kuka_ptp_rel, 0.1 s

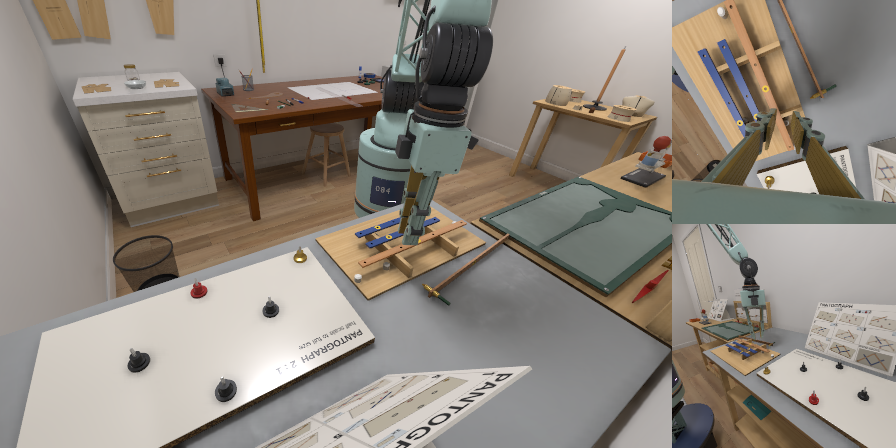R joints -10 26 122 -4 31 -95, 640 91 113, 2 -4 -100, 95 30 0, 30. Torso joints 37. Base. Camera 1213 64 512, -79 -19 -58, -26 97 3

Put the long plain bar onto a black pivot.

PTP_REL {A1 -0.83, A2 -0.67, A3 1.32, A4 0.17, A5 -0.62, A6 -3.18}
